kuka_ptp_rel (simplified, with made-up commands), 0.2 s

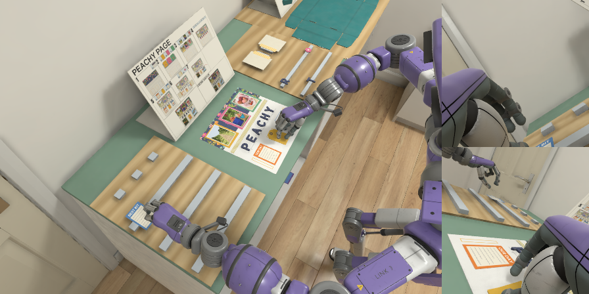R joints 100 65 -89 120 54 -17 33, 502 -89 27, 18 42 -89, 70 58 41, 9, tips 15 30 124, 16 64 125, 6 43 75, -10 40 66. L joints 95 56 -72 68 -31 -4 110, 750 370 79, 70 -9 -71, -70 9 -70, 20, tips 15 -30 124, 24 -65 125, 6 -64 125, -10 -40 66. Torso joints 363. Base. Camera 427 630 947, 23 -52 -82, -91 -41 0

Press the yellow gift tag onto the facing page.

R: PTP_REL {A1 0.90, A2 0.11, A3 -0.07, A4 0.24, A5 1.21, A6 -0.46, A7 -0.51}
R: GRIP(10.2)
L: PTP_REL {A1 -2.06, A2 -1.49, A3 4.25, A4 -3.27, A5 -1.77, A6 2.95, A7 -0.86}
L: GRIP(19.5)
